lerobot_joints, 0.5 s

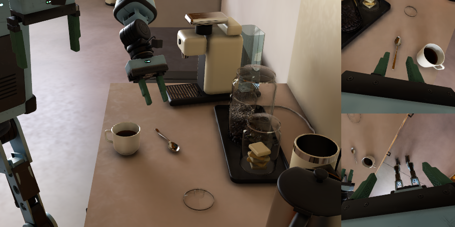R joints 118 7 -76 76 -75 110 -106, 432 6 366, 0 0 -100, 0 -100 0, 110. L joints 32 100 -52 136 -149 25 58, 378 361 106, 69 -27 -67, -35 -94 1, 40. Torso joints 508. Camera 1152 -428 707, -58 64 -51, 73 68 2
{"right_j1.pos": 118.1, "right_j2.pos": 6.7, "right_j3.pos": -75.6, "right_j4.pos": 76.2, "right_j5.pos": -75.5, "right_j6.pos": 110.0, "right_j7.pos": -105.6, "right_grip.pos": 100, "left_j1.pos": 32.5, "left_j2.pos": 99.7, "left_j3.pos": -51.7, "left_j4.pos": 136.3, "left_j5.pos": -148.9, "left_j6.pos": 24.6, "left_j7.pos": 57.6, "left_grip.pos": 36, "t1.pos": 508.4}

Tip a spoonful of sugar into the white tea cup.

{"done": true}
